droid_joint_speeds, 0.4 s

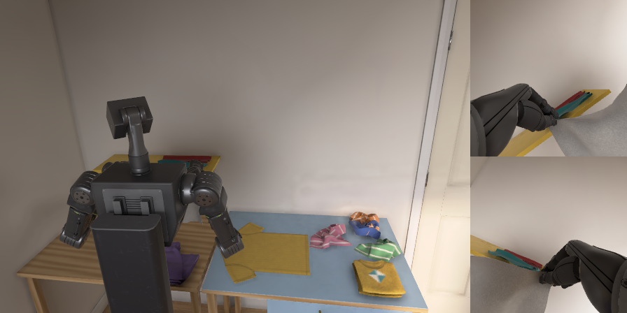R joints 15 12 -31 139 -12 -69 44, 491 -41 1281, 65 37 -67, 74 -10 66, 0, tips 12 32 106, 16 43 106, 3 44 107, -10 38 102, -23 40 92. L joints 12 31 -3 135 28 -59 23, 522 190 1280, 61 -29 -73, -74 10 -66, 0, tips 12 -34 105, 20 -39 104, 4 -39 106, -10 -38 102, -23 -40 92. Torso joints 940. Base. Camera -931 -448 1906, 93 13 -36, 12 -99 -5

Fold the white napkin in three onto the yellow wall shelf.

[0.00, 0.01, 0.01, 0.00, 0.01, 0.00, 0.00, 1.00, 0.000, 0.000, 0.000, 0.000, 0.000, 0.000, 0.000, 0.000, 0.000, 0.000, 0.000, 0.000, 0.000, 0.000, 0.000, 0.01, -0.01, -0.01, 0.00, -0.01, -0.01, 0.00, 1.00, 0.000, 0.000, 0.000, 0.000, 0.000, 0.000, 0.000, 0.000, 0.000, 0.000, 0.000, 0.000, 0.000, 0.000, 0.000, 0.000, -0.019, 0.251, 0.085]
